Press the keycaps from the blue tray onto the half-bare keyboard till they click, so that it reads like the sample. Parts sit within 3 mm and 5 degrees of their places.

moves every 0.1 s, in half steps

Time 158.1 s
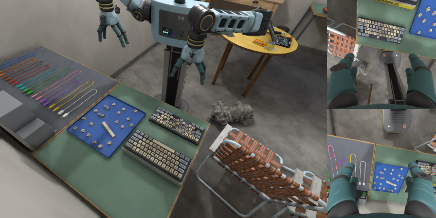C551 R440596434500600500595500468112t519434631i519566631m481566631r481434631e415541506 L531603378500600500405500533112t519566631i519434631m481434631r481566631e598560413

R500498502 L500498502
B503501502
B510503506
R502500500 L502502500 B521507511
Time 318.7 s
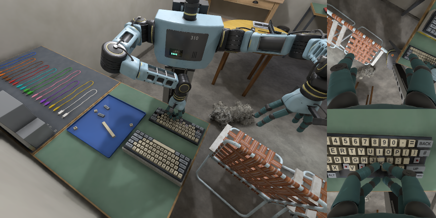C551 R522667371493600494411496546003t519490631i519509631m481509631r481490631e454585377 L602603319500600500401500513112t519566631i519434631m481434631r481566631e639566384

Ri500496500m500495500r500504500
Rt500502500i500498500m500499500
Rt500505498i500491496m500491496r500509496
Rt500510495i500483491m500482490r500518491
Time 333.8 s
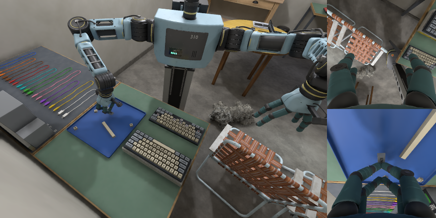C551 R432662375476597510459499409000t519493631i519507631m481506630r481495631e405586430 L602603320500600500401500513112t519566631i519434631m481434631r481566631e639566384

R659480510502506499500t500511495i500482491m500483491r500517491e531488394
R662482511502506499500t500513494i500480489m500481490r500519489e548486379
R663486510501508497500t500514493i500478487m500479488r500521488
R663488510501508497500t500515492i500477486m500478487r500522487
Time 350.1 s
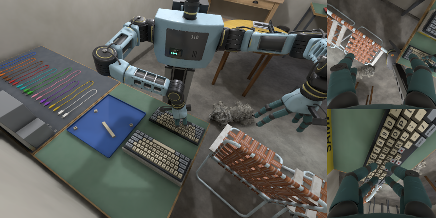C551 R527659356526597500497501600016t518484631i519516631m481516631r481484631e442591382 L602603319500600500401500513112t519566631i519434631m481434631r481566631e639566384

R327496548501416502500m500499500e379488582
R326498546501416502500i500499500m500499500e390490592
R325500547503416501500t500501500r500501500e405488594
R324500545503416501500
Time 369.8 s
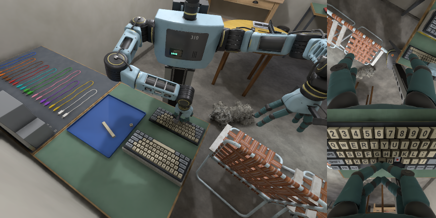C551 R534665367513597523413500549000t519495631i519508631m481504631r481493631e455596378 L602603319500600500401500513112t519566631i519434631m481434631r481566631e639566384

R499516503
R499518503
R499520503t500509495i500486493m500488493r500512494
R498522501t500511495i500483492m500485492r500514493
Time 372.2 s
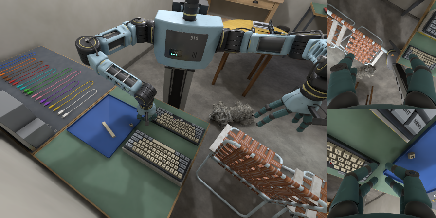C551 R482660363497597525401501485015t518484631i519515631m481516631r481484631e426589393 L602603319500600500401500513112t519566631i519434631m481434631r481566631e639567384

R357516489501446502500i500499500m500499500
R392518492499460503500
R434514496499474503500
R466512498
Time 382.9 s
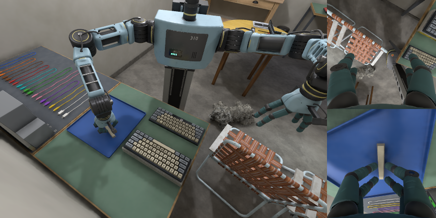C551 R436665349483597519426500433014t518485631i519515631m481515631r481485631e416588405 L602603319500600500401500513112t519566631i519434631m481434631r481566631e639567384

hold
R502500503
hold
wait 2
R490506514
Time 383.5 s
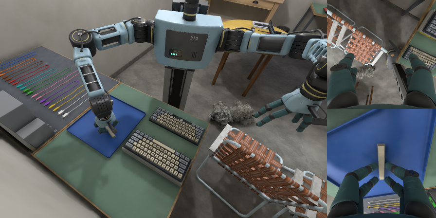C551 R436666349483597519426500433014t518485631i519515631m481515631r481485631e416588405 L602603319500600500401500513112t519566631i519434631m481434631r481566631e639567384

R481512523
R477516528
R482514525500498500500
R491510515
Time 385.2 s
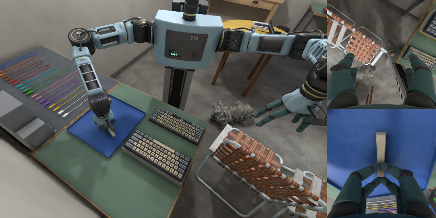C551 R433668354483597519426500432000t518493630i519506631m481504630r481494630e413589410 L602603319500600500401500513112t519566631i519434631m481434631r481566631e638567384

R562468547500494500500t500506498i500489495m500492496r500508496
R590470567500490500500t500507497i500488494m500490495r500510495
R621474578500486500500t500509496i500485492m500488493r500512494
R642478582500486500500t500511495i500483491m500485492r500515492e516494469
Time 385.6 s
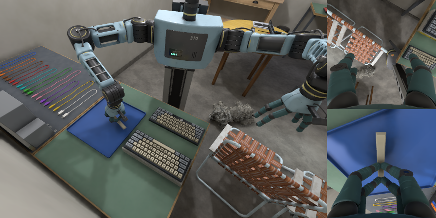C551 R447662364481597517430500429000t518492631i519506631m481505630r481493630e411587412 L602603320500600500401500513112t519566631i519434631m481434631r481566631e639567384

R657480575502486499500t500512494i500481489m500483490r500517491e536496440
R665482565503486501500t500514493i500479487m500481489r500519489e559496412
R670486550502484499500t500515492i500477486m500479487r500521488e583500395
R674488534502484499500
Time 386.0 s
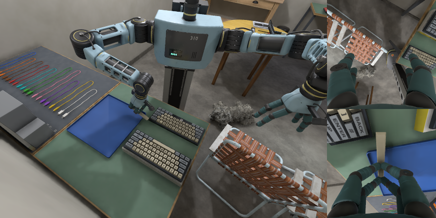C551 R476659375479596516437499422000t518492631i519506631m481504630r481494630e420587399 L602603319500600500401500513112t519566631i519434631m481434631r481566631e638567384

R678490517501484497500
R680492502501486497500
R681496485501486497500
R674500473501486497500
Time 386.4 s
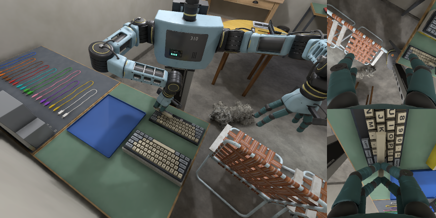C551 R507658376477596514445499417000t518493630i519506631m481504630r481494630e445589380 L602603319500600500401500513112t519566631i519434631m481434631r481566631e638567384

R645504469501488497500
R608508473500490496500
R565510483
R532508492498496497500
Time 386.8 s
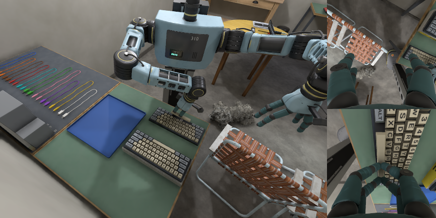C551 R528659371477596514450500413000t518493630i519506631m481504630r481494630e466591375 L602603319500600500401500513112t519566631i519434631m481434631r481566631e638567384

R512510497
R504512500t500510495i500483491m500486492r500514493
R501514502t500507497i500489494m500492496r500508496
R499510503
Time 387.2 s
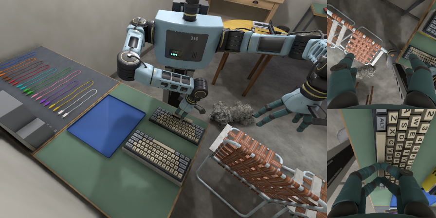C551 R530661370477597513451500413000t518492630i519506631m481505630r481494630e468593375 L602603319500600500401500513112t519566631i519434631m481434631r481566631e638567384

R498506501
Rr500509496
hold
hold
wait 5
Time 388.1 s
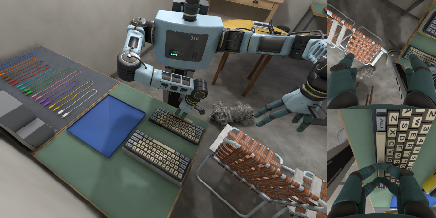C551 R530662370478597513451500413000t518493630i519506631m481505630r481493630e468593375 L602603319500600500401500513112t519566631i519434631m481434631r481566631e638567384

R494506501
R494512501
R494514501
R497514502
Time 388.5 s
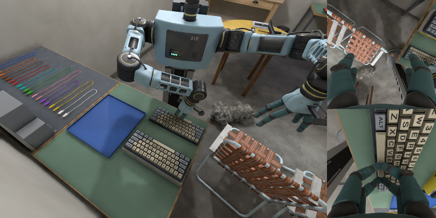C551 R529664370478597513451500413000t518493630i519506631m481505630r481493630e468594375 L602603319500600500401500513112t519566631i519434631m481434631r481566631e638567384

R497516502
R497518502
R497518502
R497522502i500488494m500490495r500510495
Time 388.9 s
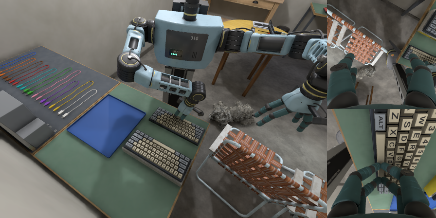C551 R529666370478597512451500413000t518493630i519506630m481505630r481493630e468595375 L602603320500600500401500513112t519566631i519434631m481434631r481566631e638567384

R497522502t500509496i500485493m500487494r500513494
R497518502t500510496i500483492m500485492r500515493
R497508502t500512494i500481490m500483490r500517491
R498494501t500514494i500479489m500481489r500519490
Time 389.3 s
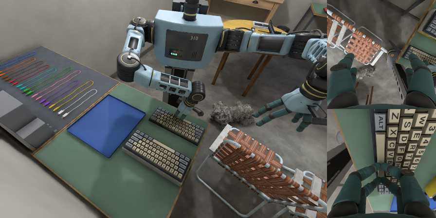C551 R529666370479597512451500413000t518492630i519506630m481505630r481494630e468595375 L602603320500600500401500513112t519566631i519434631m481434631r481566631e638567384

R498484501t500515493i500477487m500479487r500521488
R498478501
R498478504
hold
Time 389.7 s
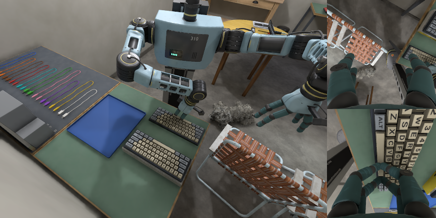C551 R529663370478597513451500413000t518493630i519504630m481504630r481494630e468594375 L602603319500600500401500513112t519566631i519434631m481434631r481566631e638567384

hold
R498498501
hold
R497498502t500513493i500480488m500480488r500520488
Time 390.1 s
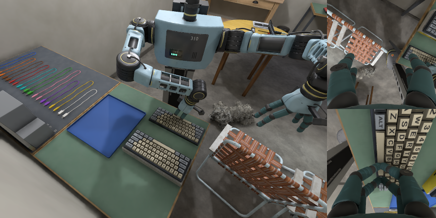C551 R529663370478597513451500413000t518493630i519504630m481504630r481494630e467593375 L602603319500600500401500513112t519566631i519434631m481434631r481566631e638567384

R484488501t500501499i500494496m500494496r500507496
R467476499t500476503i500523503m500522503r500479503
R431462495t500461502i500543502m500542502r500459502
R398452490t500461500i500544501m500542501r500458501
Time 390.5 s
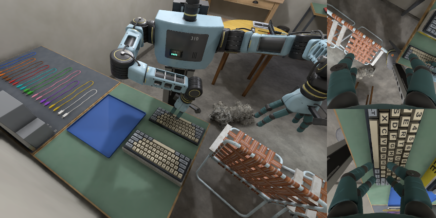C551 R522658369478597513451500413045t518466633i519528633m481528633r481471633e462591376 L602603319500600500401500513112t519566631i519434631m481434631r481566631e638567384

R367446486t500476498r500471499
R347444484t500491498i500514498
R337444483i500505499m500505499
R334446482e377462578
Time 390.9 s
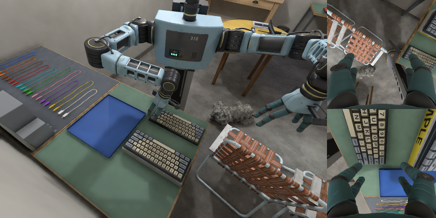C551 R495648366479597512451500413081t518451631i519548631m481548631r481451632e439585384 L602603319500600500401500513112t519566631i519434631m481434631r481566631e638567384

R334450482
R332452483
R331454482
R334460482
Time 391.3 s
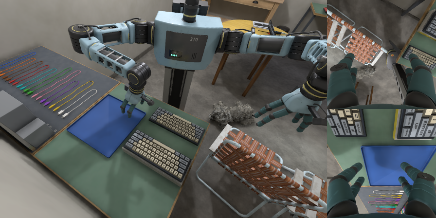C551 R466640362479597513451501413081t518451631i519549631m481548631r481451632e419581401 L602603319500600500401500513112t519566631i519434631m481434631r481566631e638568384

R360472486e451494573
R393484491
R434494496
R466502498
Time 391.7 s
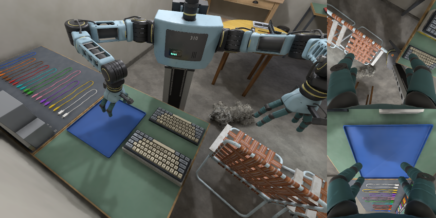C551 R448637360478597513451501413081t518451631i519549631m481548631r481451632e412580412 L602603319500600500401500513112t519566631i519434631m481434631r481566631e638567384

R486502499 L501500502
hold
hold
hold
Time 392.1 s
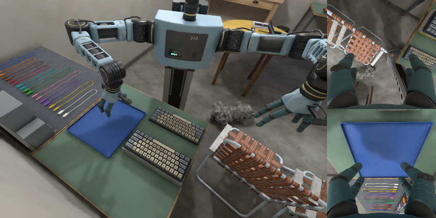C551 R447638360478597513451500413081t518451631i519549631m481548631r481451632e411580413 L602603319500600500401500513112t519566631i519434631m481434631r481566631e638567384

hold
hold
R501500502
hold
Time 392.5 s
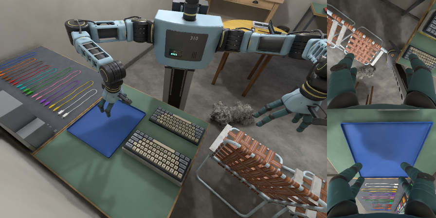C551 R447638360478597513451500413081t518451631i519549631m481548631r481451632e411580413 L602603319500600500401500513112t519566631i519434631m481434631r481566631e639567384

hold
hold
hold
hold
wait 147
done
